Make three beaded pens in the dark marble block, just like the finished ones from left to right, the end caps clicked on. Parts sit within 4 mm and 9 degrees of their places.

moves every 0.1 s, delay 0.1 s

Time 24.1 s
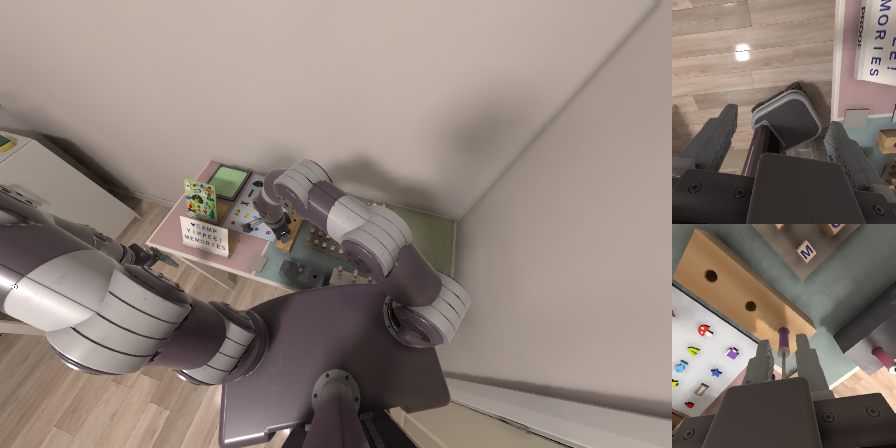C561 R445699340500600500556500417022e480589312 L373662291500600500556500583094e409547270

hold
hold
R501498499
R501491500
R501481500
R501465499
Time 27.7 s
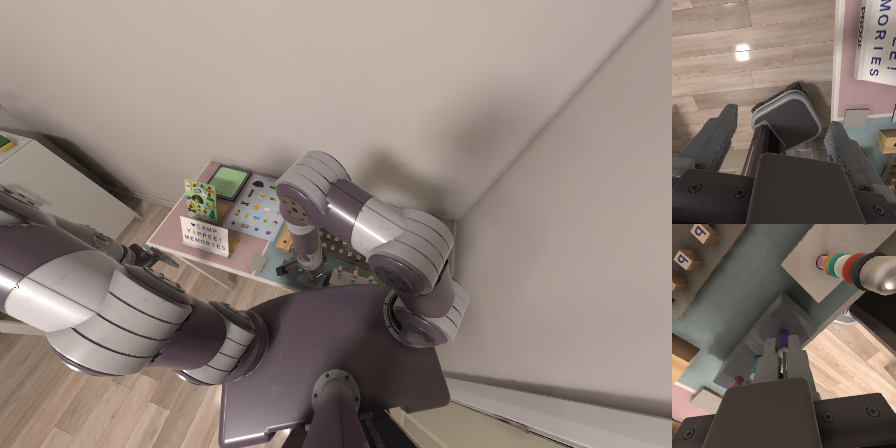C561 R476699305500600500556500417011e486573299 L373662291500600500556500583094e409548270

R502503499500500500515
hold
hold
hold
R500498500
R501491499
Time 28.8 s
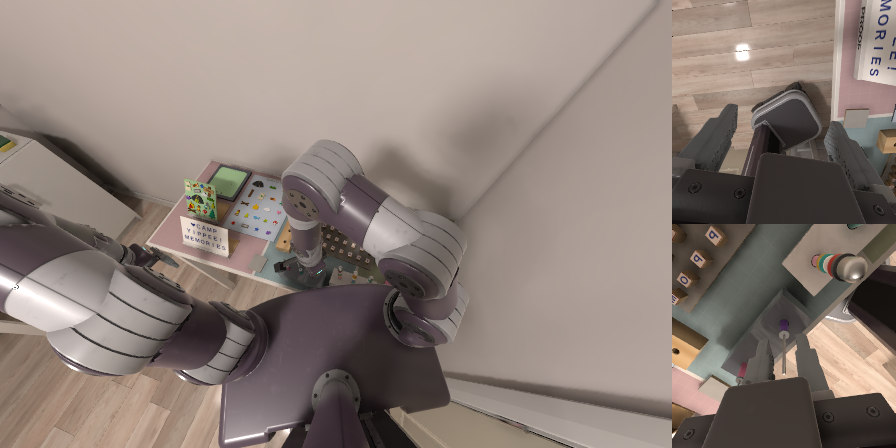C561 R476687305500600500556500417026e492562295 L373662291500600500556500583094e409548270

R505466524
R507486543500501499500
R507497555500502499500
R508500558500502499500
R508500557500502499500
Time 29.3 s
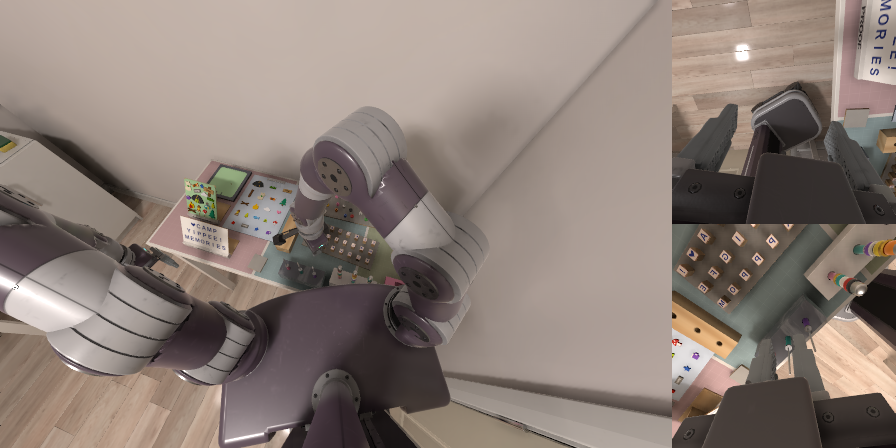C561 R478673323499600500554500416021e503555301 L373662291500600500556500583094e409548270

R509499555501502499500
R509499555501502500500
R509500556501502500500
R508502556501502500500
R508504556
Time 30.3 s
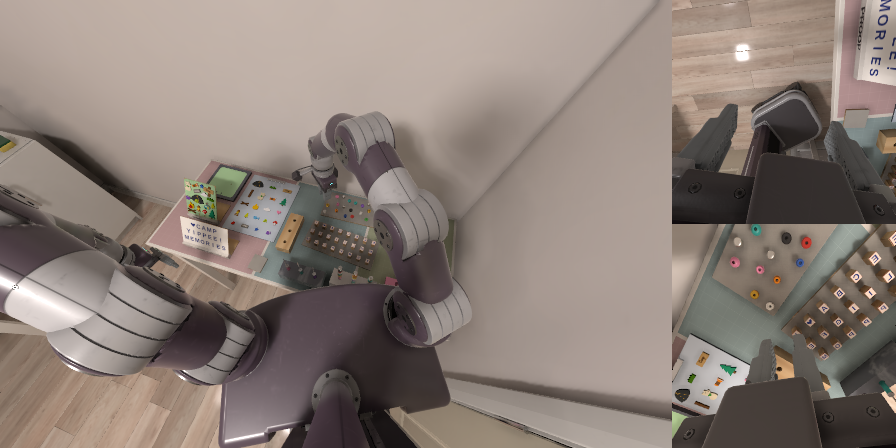C561 R485681377500600499549499413021e507582331 L373662291500600500556500583094e409548270

R504548522
R503546513
R502540507
R501529502
R501518500
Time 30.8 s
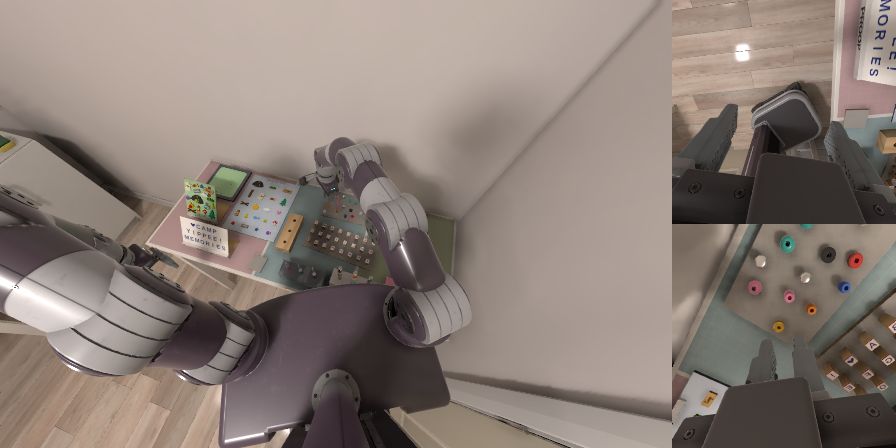C561 R486702386501600499548499412021e507601336 L373662290500600500556500583094e409548270

R501508500
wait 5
R501499499
hold
hold
R499501500
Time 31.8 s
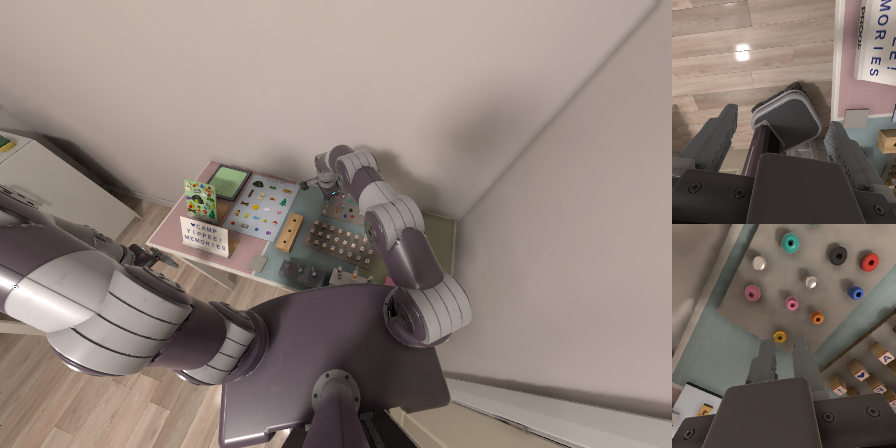C561 R486707386500600500548500412021e507605337 L373662290500600500556500583094e409548270

R497503502
R498508501
R500511500
R501514499
R501513500
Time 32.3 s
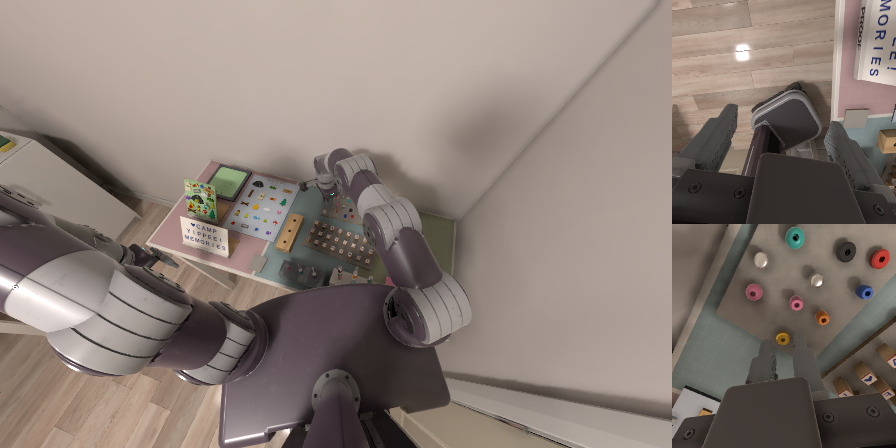C561 R485710387500600500548499412021e507609337 L373662290500600500556500583094e409548270

R501510499
R501505499
hold
hold
R501499499500501500479
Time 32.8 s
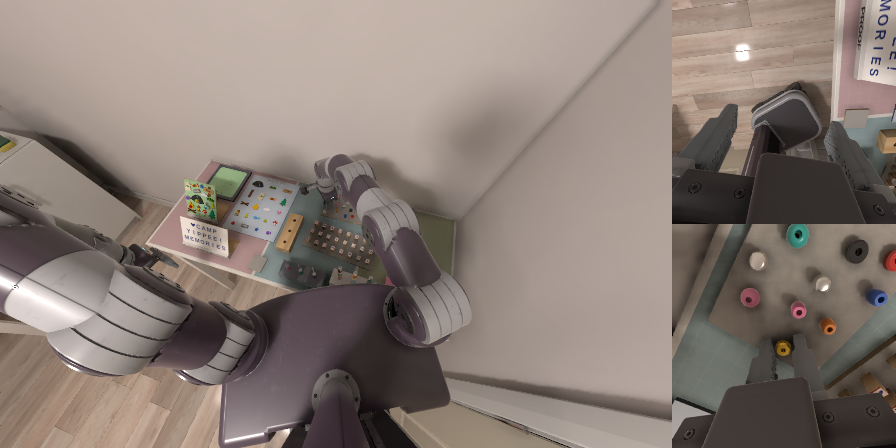C561 R485715387500600500548500412021e506614337 L373662290500600500556500583094e409548270

hold
hold
hold
R501498500
R501490499
R501479499
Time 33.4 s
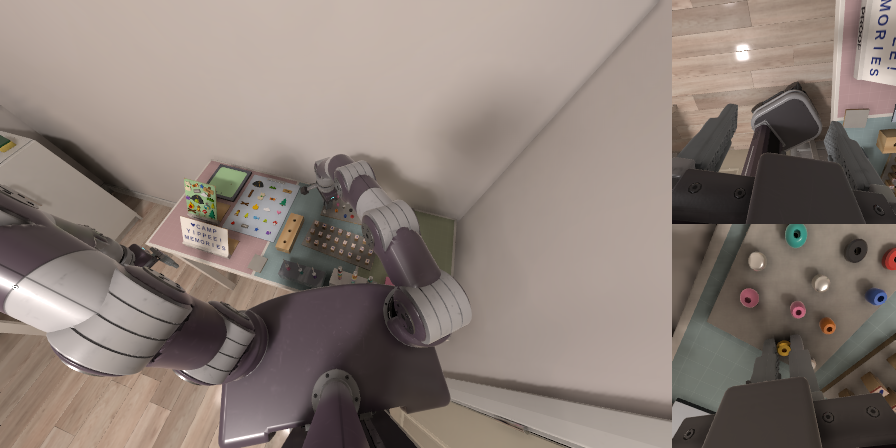C561 R485715387501600500548499412015e506614337 L373662290500600500556500583094e409548270

R500463497
R498452493
R496445488500500500500
R494446481
R490450473
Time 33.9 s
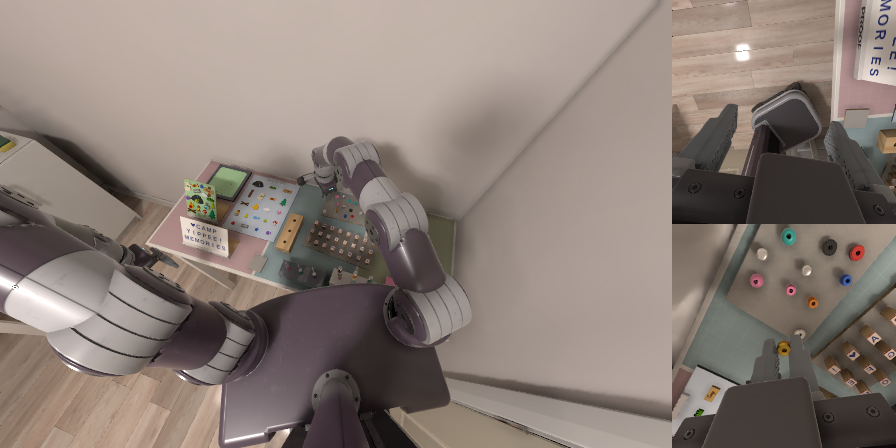C561 R484696384500600501548501412015e506595334 L373662290500600500556500583094e408548270

R487456466
R483465459
R481473453
R479482449
R478488447499500501500
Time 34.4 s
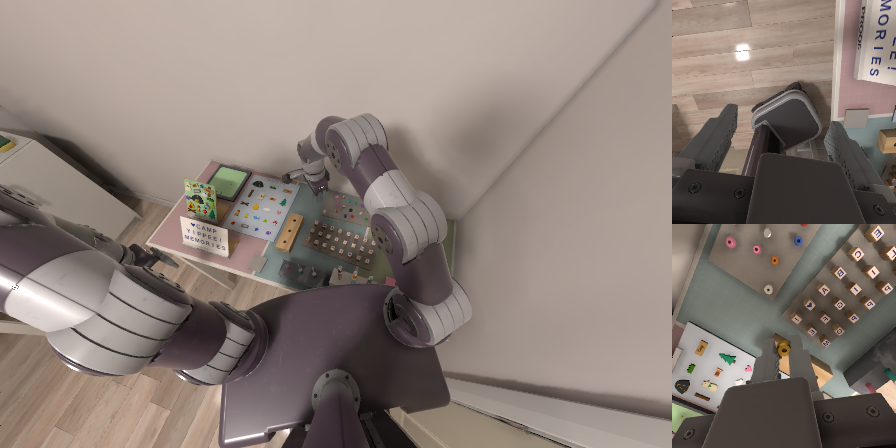C561 R475675364501600501548501412015e502569319 L373662291500600500556500583094e409548270

R478495446
R478498446
R477499446
R477499446
R477500445
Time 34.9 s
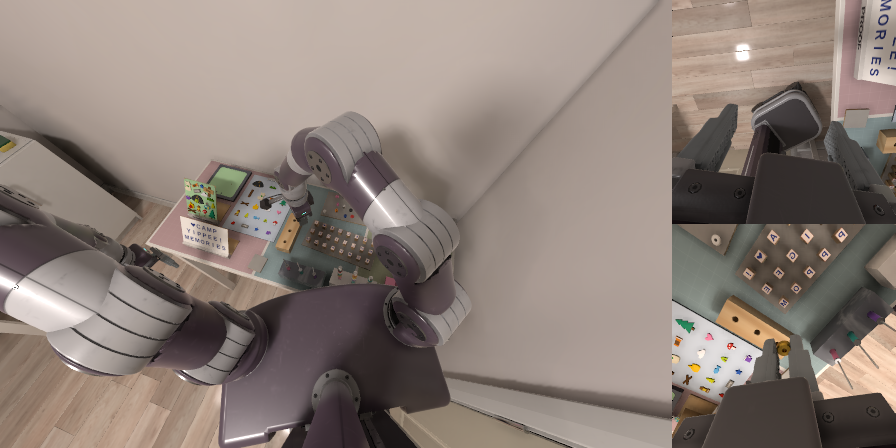C561 R463672337500600501548501412014e495561304 L373662291500600500556500583094e409548270

R478500446
R481501452
R484501460
R490505474
R495508486499500501500
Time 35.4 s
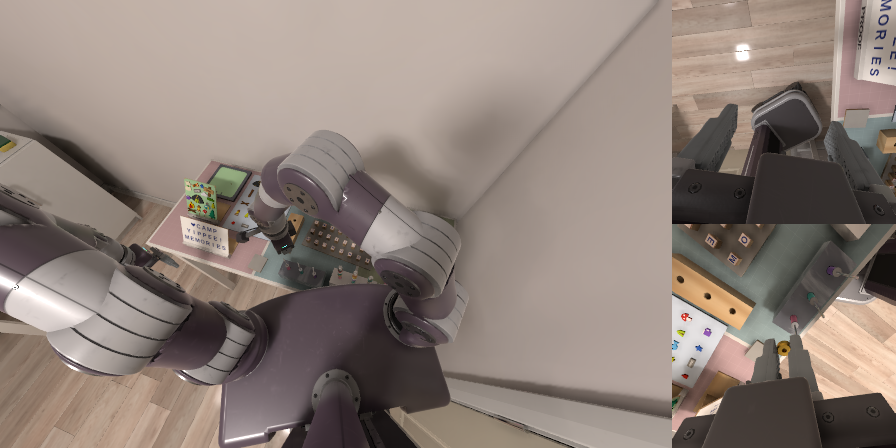C561 R454673316501600501548501412014e490560294 L373662291500600500556500583094e409548271

R499507495
hold
hold
R501499499
hold
R500501499
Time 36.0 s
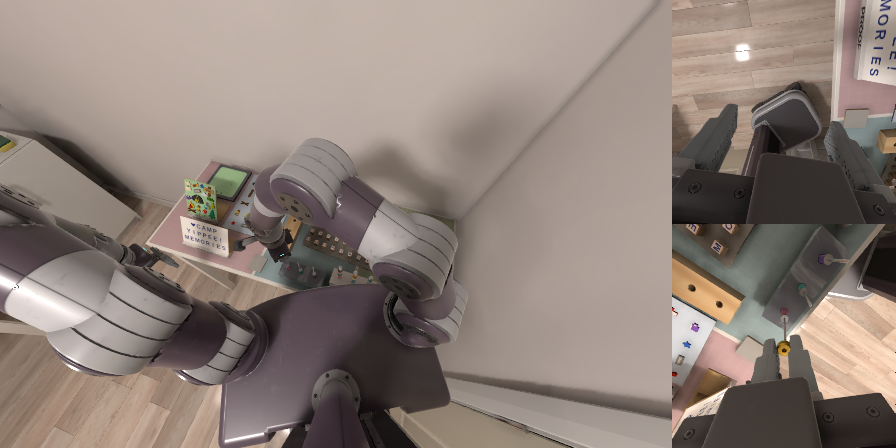C561 R453675312500600500548500412014e488561293 L373662291500600500556500583094e409548270

R500503498
R500504498
R500503498
R500503498
R500504498
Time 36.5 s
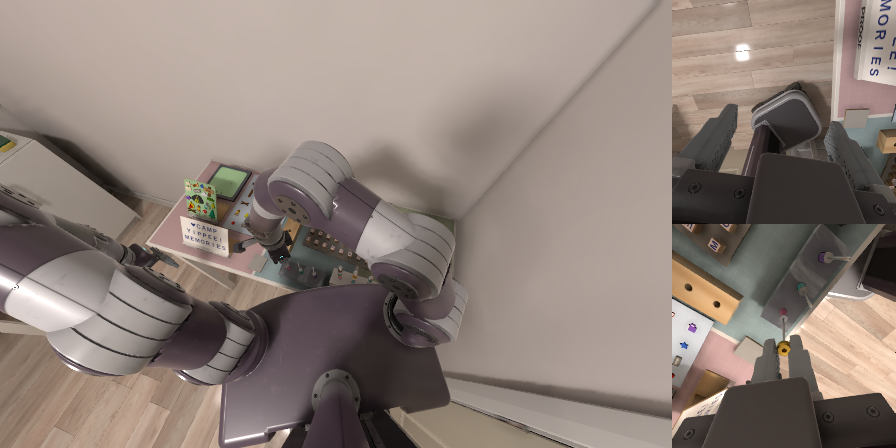C561 R452677312500600500548500412014e487562293 L373662291500600500556500583094e409548270

R501505499
R501505500
R501504500
R501503499
R501502499
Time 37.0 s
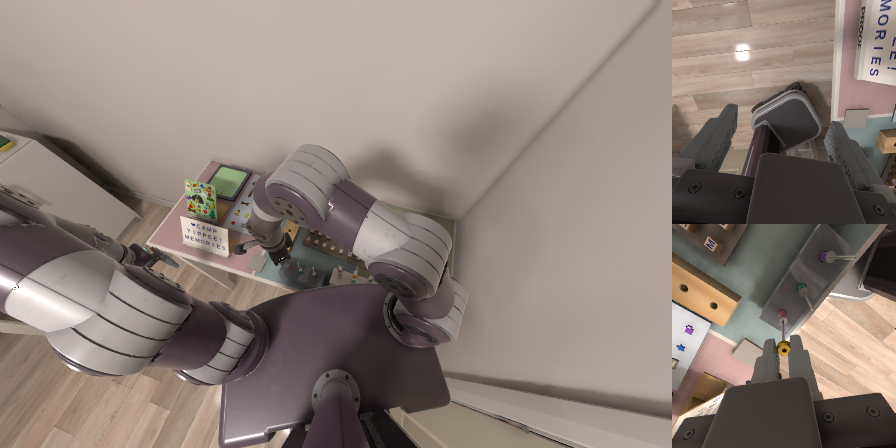C561 R452680311500600500548500412014e486564293 L373662291500600500556500583094e409548270

hold
hold
hold
R501514500
R501528500
R502536499
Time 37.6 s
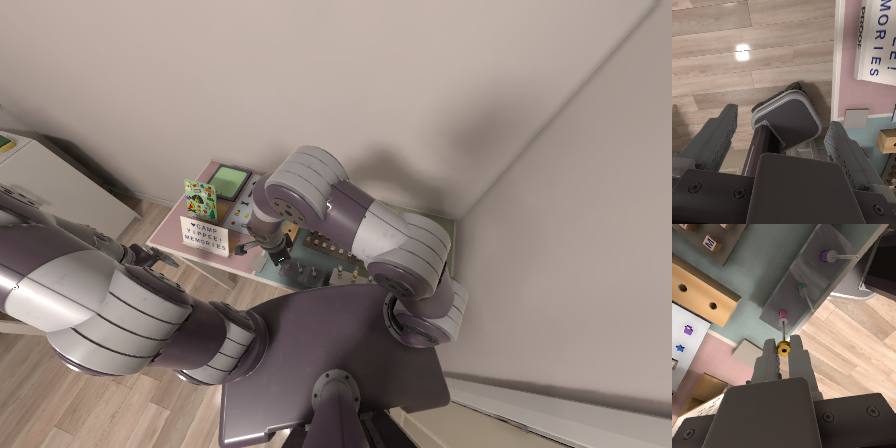C561 R452684312500600500548500412014e483569295 L373662291500600500556500583094e409548271

R501533499
R501522500
R502510499500500501510
R501502499500500500507
R501500499
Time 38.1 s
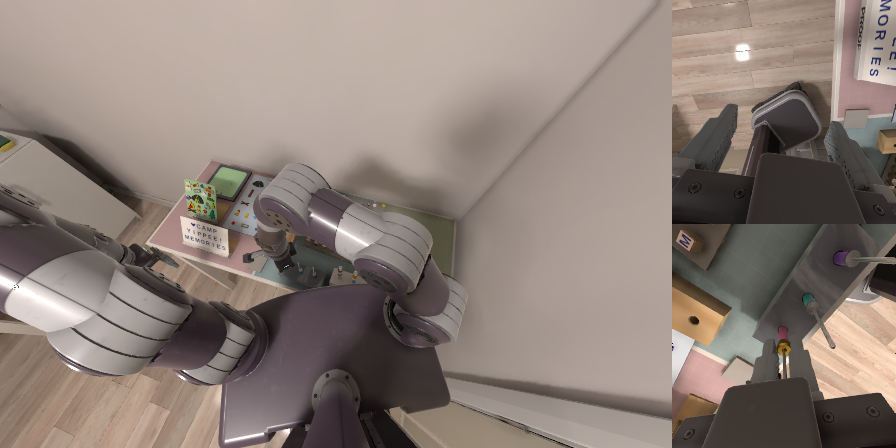C561 R453696312500600500548500412024e480576297 L373662291500600500556500583094e409548270

hold
R501498499
R501490500
R501480500
R501464499
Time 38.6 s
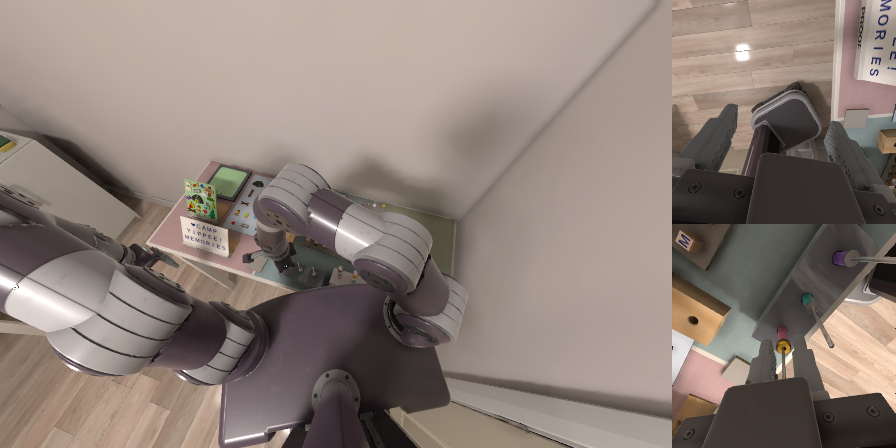C561 R452695312501600500548500412021e480575297 L373662291500600500556500583094e409548270

R502453500
R507453506500502500500
R513462514500504500500
R523477527500508500500
R532491538500511500500
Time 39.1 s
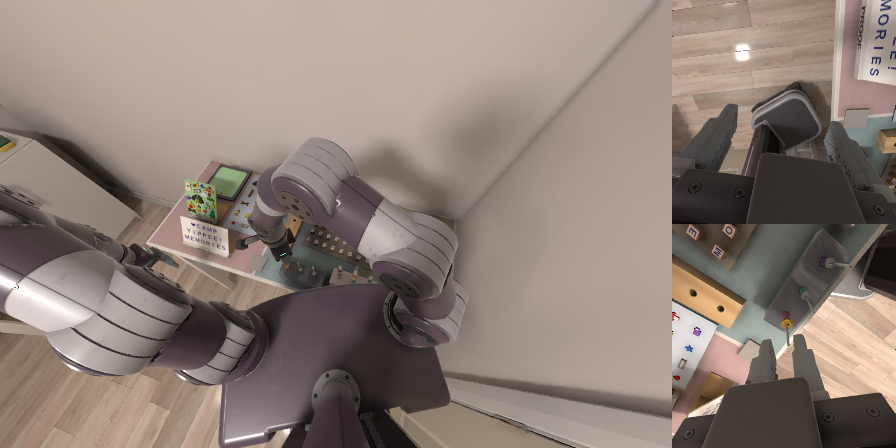C561 R455674316499600500544501410021e492559295 L373662291500600500556500583094e409548271

R538499544500513499500
R539500544500513499500
R538499544500513499500
R538499544500513500500
R538500544501513500500
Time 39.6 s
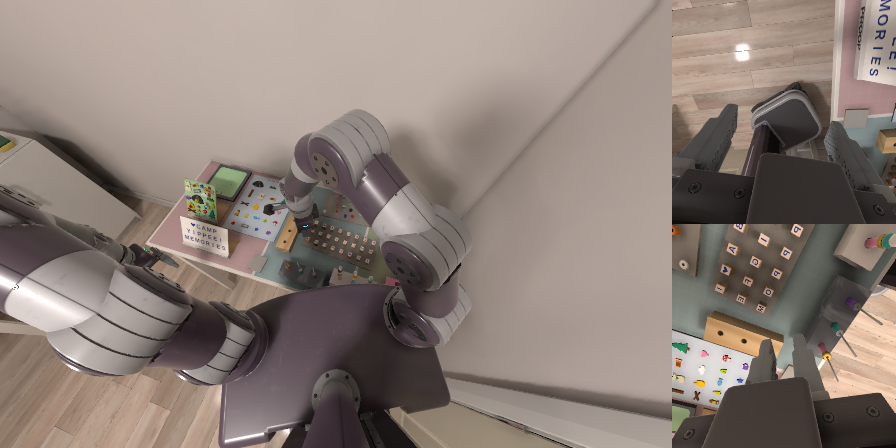C561 R473673338500600499523499403021e502560308 L373662291500600500556500583094e409548270

R538500544501513499500
R538500544501513499500
R538499544501513499500
R539501544501513499500
R538503544501513499500
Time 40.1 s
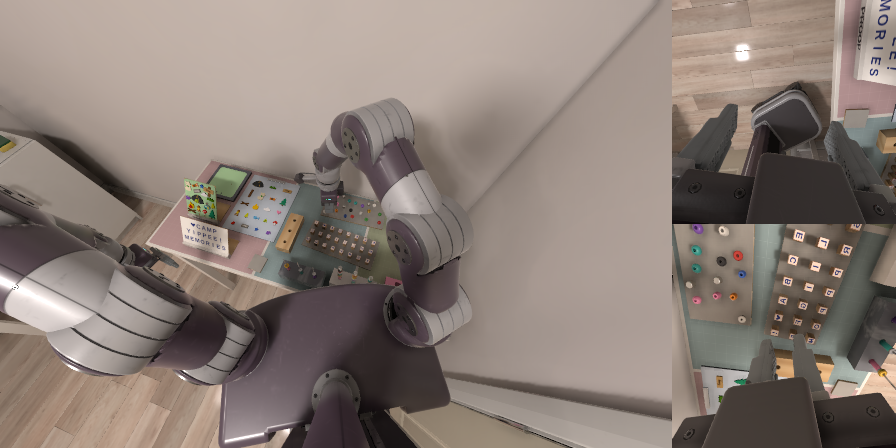C561 R492673360500600499500499400021e513564320 L373662291500600500556500583094e408548270

R538509543501513500500
R536515541501512500500
R533526537501511500500
R529535533501510499500
R523544526501508499500
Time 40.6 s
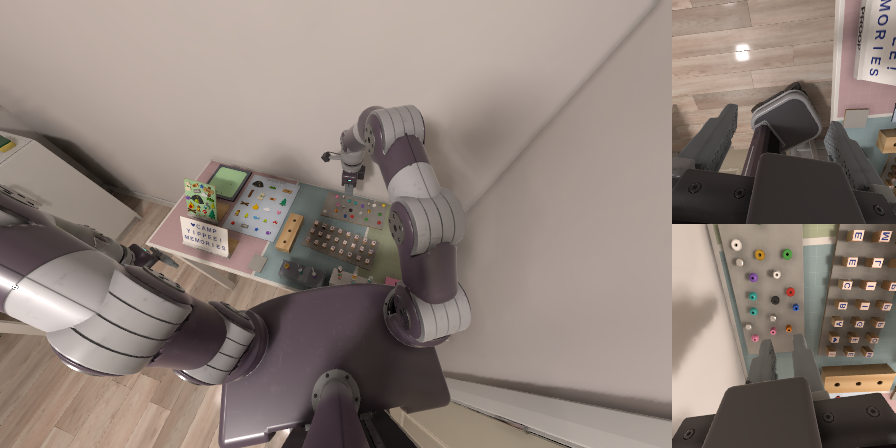C561 R508679380499600499481499402021e521575330 L373662291500600500556500583094e408548270

R517548519501506500500
R511547511
R506540505501502500500
R503529502
R501518500
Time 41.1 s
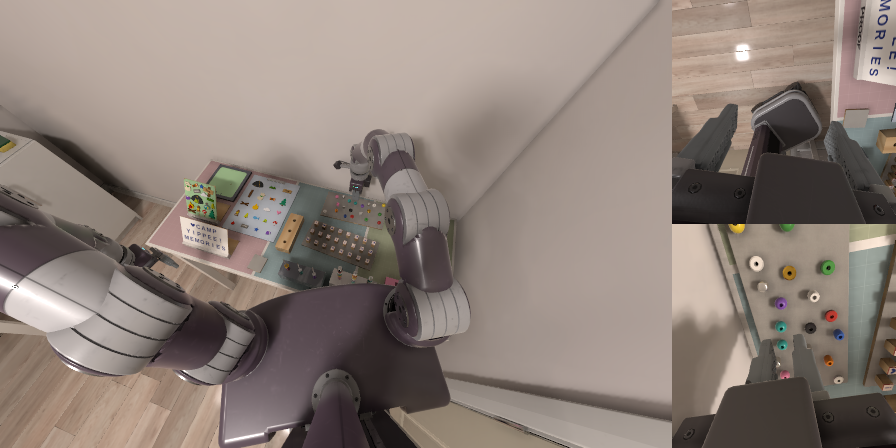C561 R515702388500600499472499404021e524596339 L373662290500600500556500583094e408548270

R501509499
R501503499501500500500
hold
hold
R500506501
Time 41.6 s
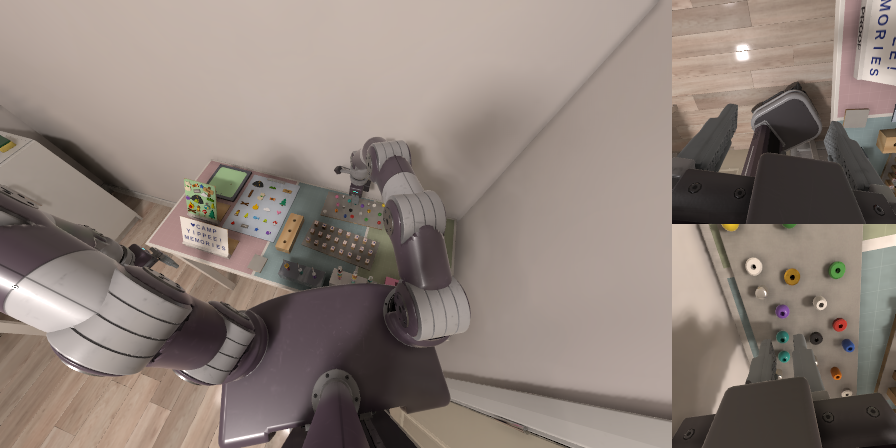C561 R515707389500600500472500404021e524601340 L373662290500600500556500583094e408548270

R499514502
R500517501
R501515500
R501509499
R500505499
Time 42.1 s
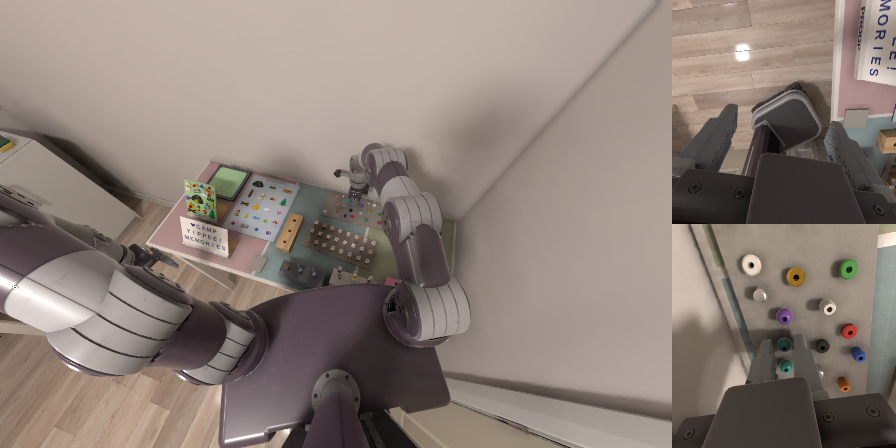C561 R515714389500600500472500404021e524608341 L373662290500600500556500583094e408548270

hold
hold
hold
R501499500500500500479
hold
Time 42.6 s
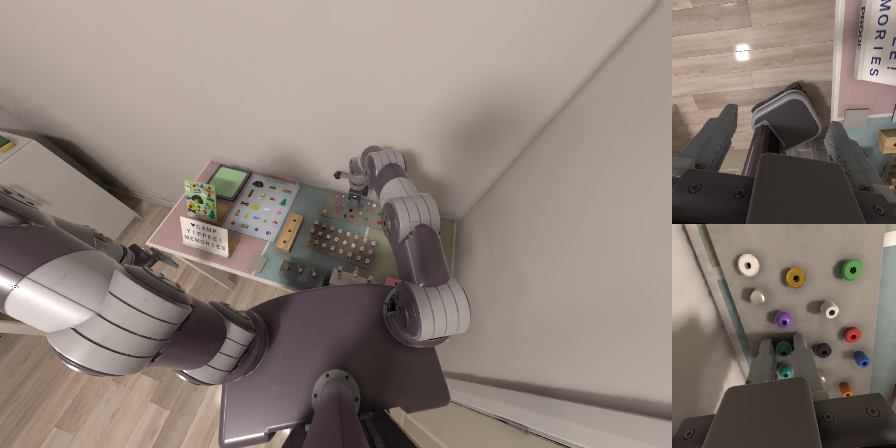C561 R515715389500600500472500404021e524608341 L373662290500600500556500583094e408548270

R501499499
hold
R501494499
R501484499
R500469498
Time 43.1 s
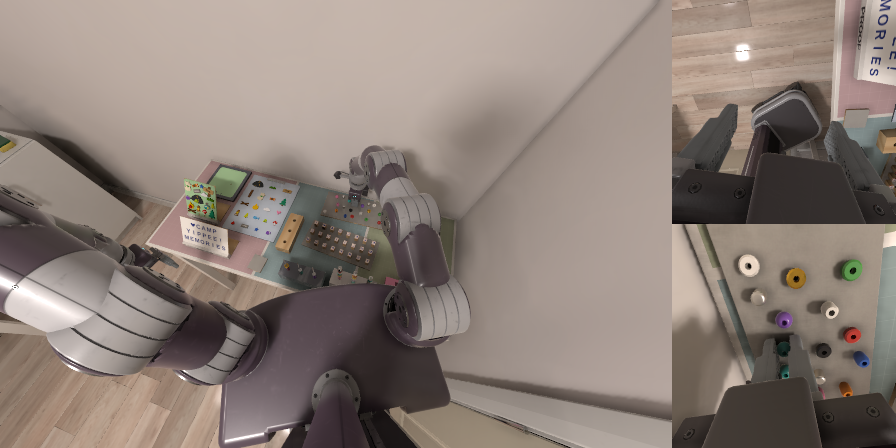C561 R515713389500600500472500404014e524606341 L373662290500600500556500583094e408548270

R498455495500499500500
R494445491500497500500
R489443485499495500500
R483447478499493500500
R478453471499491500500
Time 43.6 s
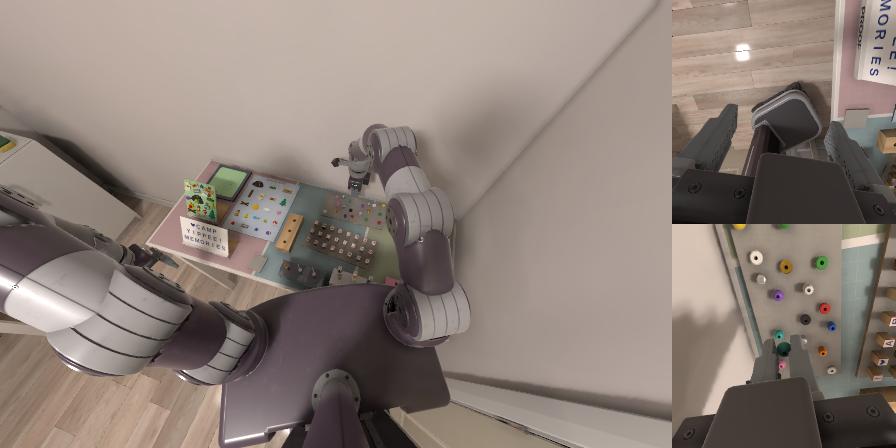C561 R512692386500600501475501403015e523587336 L373662290500600500556500583094e408548270

R472462464499489500500
R468471458499487500500
R465480455499486500500
R463488453498485500500
R462495452498485500500
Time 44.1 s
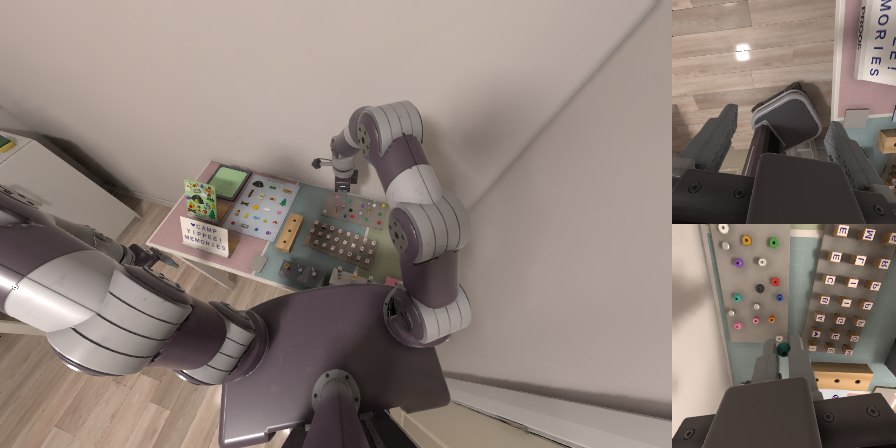C561 R496673366500600502497502400014e513565320 L373662291500600500556500583094e408548270

R462498452499485501500
R463499451499484501500
R462499451499484501500
R462500451499485500500
R462500452499485500500
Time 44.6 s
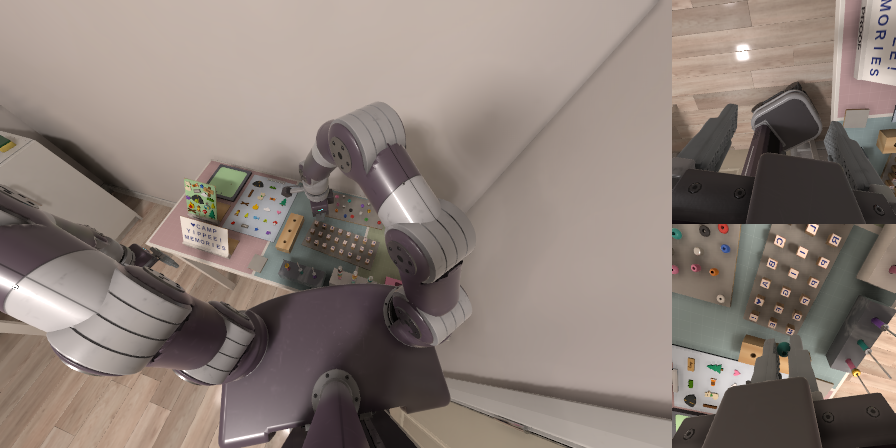C561 R479672344500600501522501402014e504560310 L373662291500600500556500583094e408548270

R462500451499485501500
R462500451499484501500
R465500454499485501500
R469500458499487500500
R477503468499491501500
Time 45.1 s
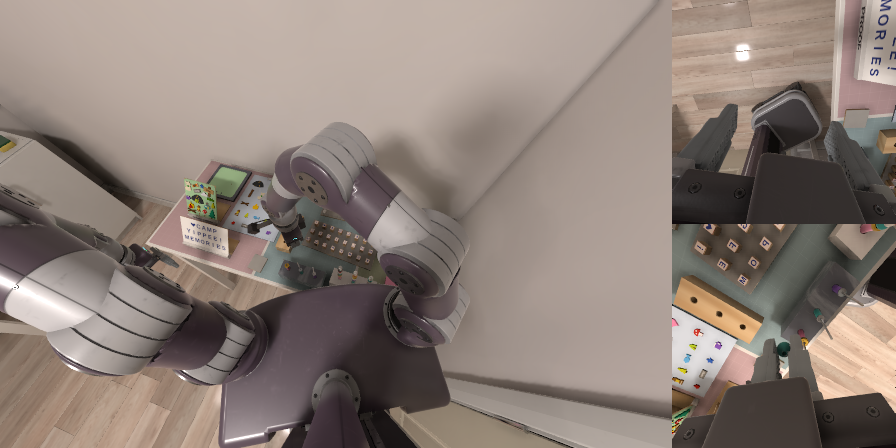C561 R460673321501600501547501412014e493559297 L373662291500600500556500583094e409548270

R487507481499494501500
R495508492
R499504497
hold
hold
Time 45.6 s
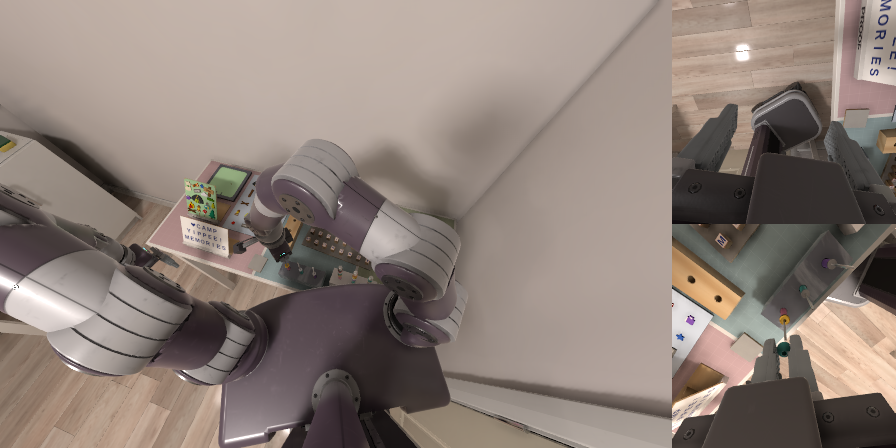C561 R453675312500600500555500417014e489561292 L373662291500600500556500583094e409548270

hold
R500500499
R500502499
R500503498
R500504498
R500504498
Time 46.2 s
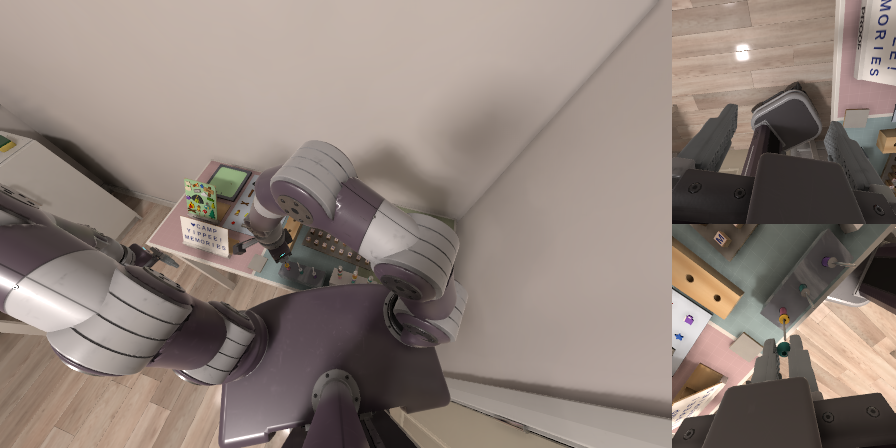C561 R452676312500600500555500417014e488562292 L373662291500600500556500583094e409548270

R501504498
R501504499
R501504499
R501504500
R501504500
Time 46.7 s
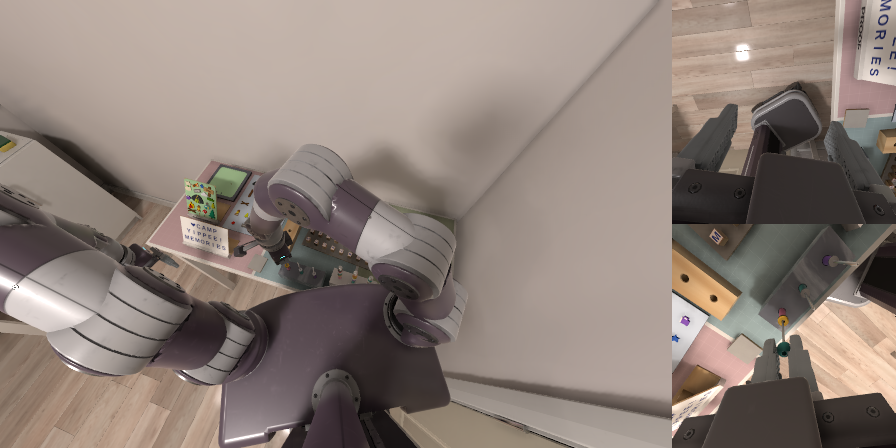C561 R452679311500600500555500417014e487563293 L373662291500600500556500583094e409548270

R501503499
R501501499
hold
hold
R501512500
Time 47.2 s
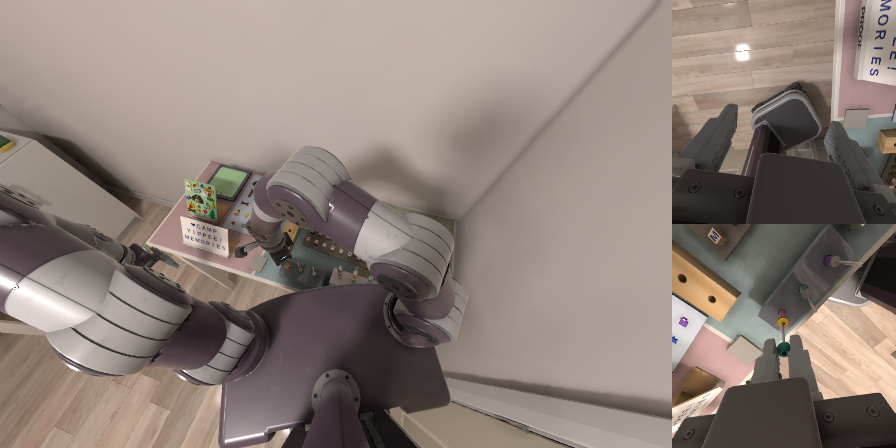C561 R452680311500600500555500417014e486564293 L373662291500600500556500583094e409548270

R501525500
R501532500
R501529500
R501519499
R501508499500500501510
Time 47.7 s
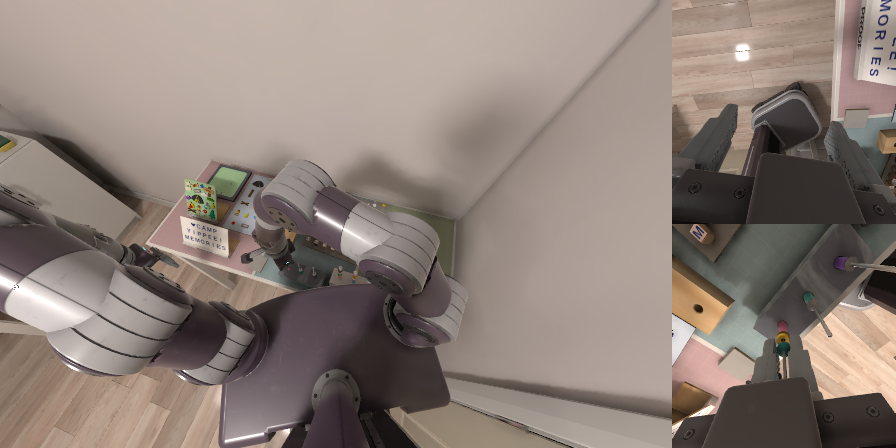C561 R452693312500600500555500417014e482573296 L373662291500600500556500583094e409548270

R502501499500500500508
hold
hold
R500498499
R501490500
R503479501
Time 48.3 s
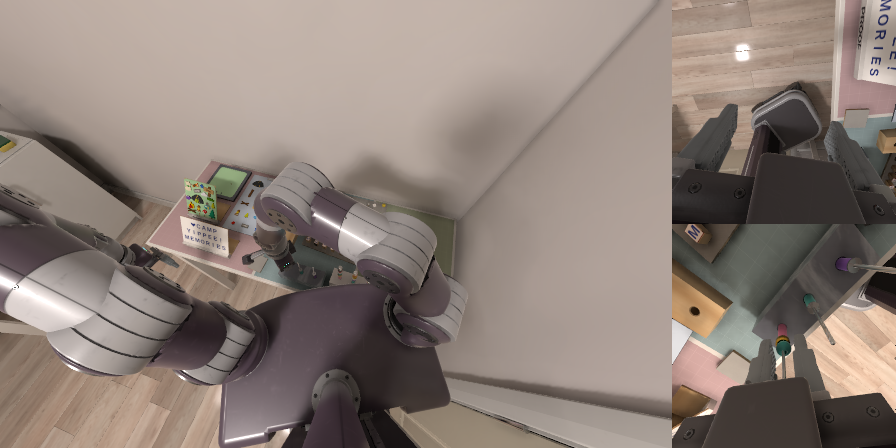C561 R452693311500600500555500417022e481574296 L373662291500600500556500583094e409548270

R509464507
R516455514
R527459524
R536470532500500500496
R542484537
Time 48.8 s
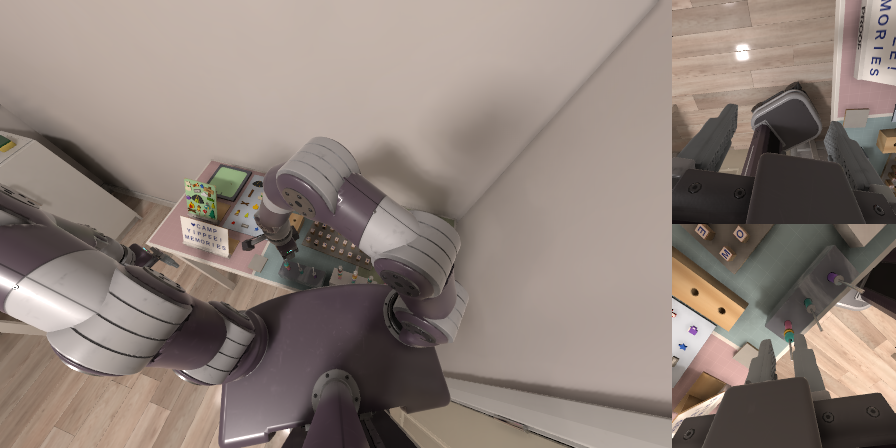C561 R458677317500600500555500417022e491562296 L373662291500600500556500583094e409548271

R545493540
R546498541
R546500541
R546500541501500498500
R546500541
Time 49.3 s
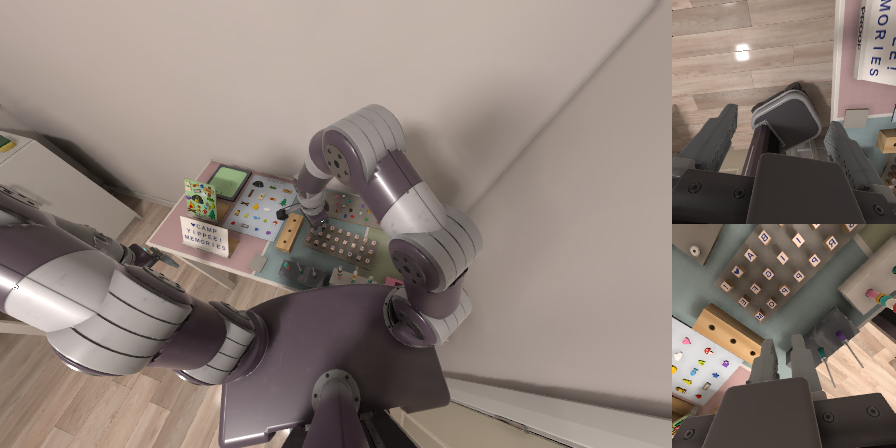C561 R482673339499600499555500417018e507559309 L373662291500600500556500583094e409548270

R546500541
R546502541
R545506540
R545513539
R541523536
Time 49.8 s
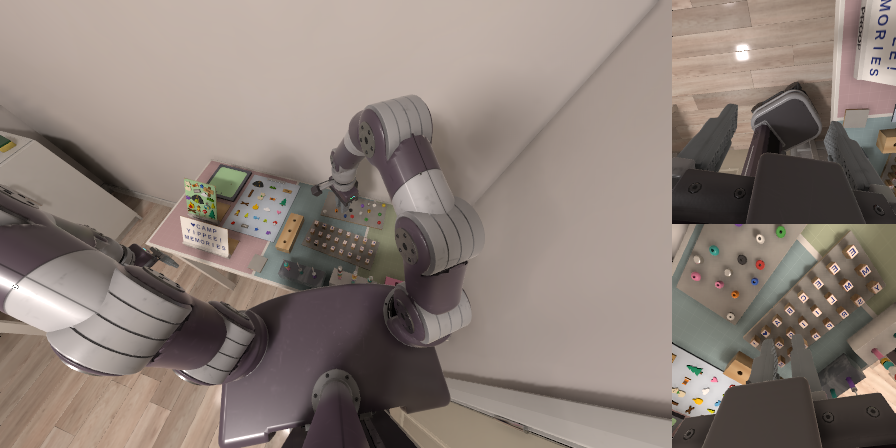C561 R504674360499600499556500417018e520564321 L373662291500600500556500583094e408548270

R537533532
R530543525
R523549519
R514549512
R508544506
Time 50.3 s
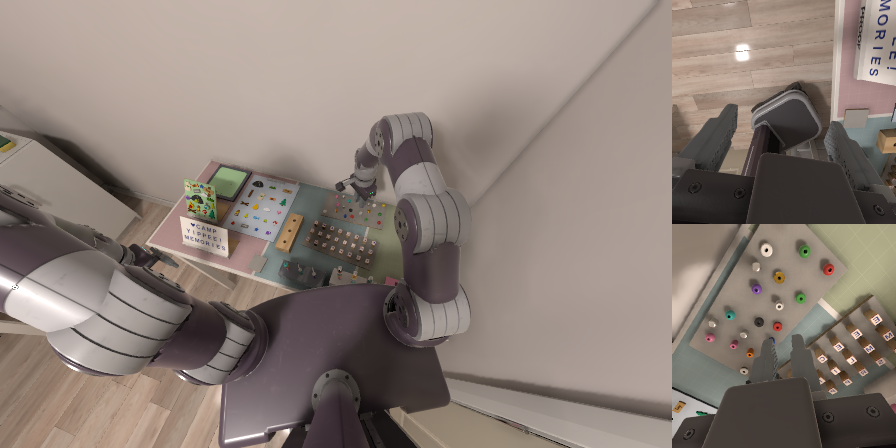C561 R519694374500600499555499417018e526584334 L373662291500600500556500583094e408548270

R504532502
R502520500
R501509499
R501503499
hold
